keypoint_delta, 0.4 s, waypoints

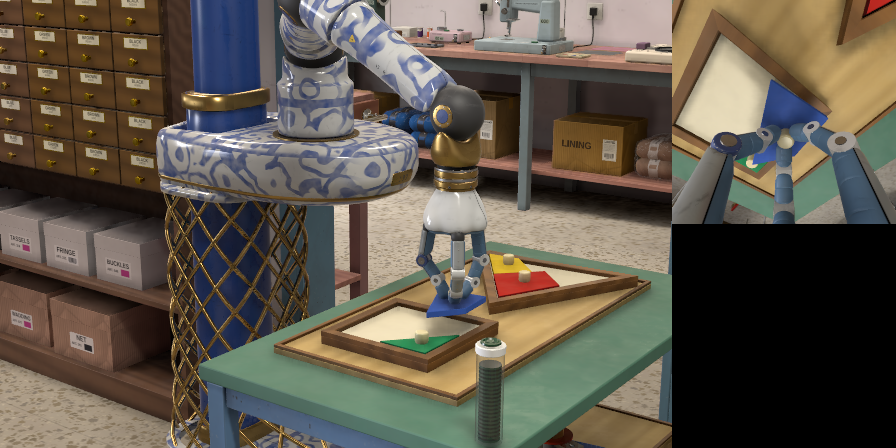R 158 498 1494, -1 100 -1, 87 0 -49, 12, tips 0 -12 146, 13 8 146, -13 7 146. Base. Camera 578, 0 26 97, 100 1 0

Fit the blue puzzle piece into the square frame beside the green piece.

R493506493510500496489500504t500515492i481489488m521489487 B500500500
